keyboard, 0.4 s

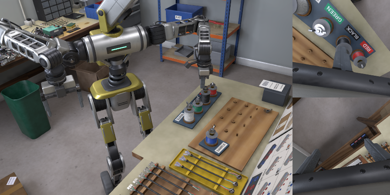R -347 578 805, 0 100 0, 92 0 39, 110. L 242 742 1165, 0 100 0, 10 0 100, 0. Base. Camera 868, -4 56 83, 100 7 0

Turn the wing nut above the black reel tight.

L> d24 w27 q9
